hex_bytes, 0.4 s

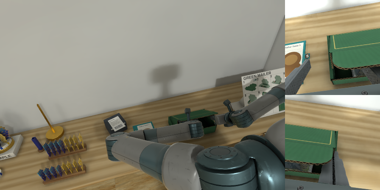R 374 764 731, -15 68 72, 98 1 21, 2. L 145 765 681, -15 68 71, 98 0 21, 114. Base. Camera 1645, -5 60 80, 100 8 0

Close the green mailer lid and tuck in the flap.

800800800800800800FFF7A064B5FB7FD7FD7EE1B1800800800
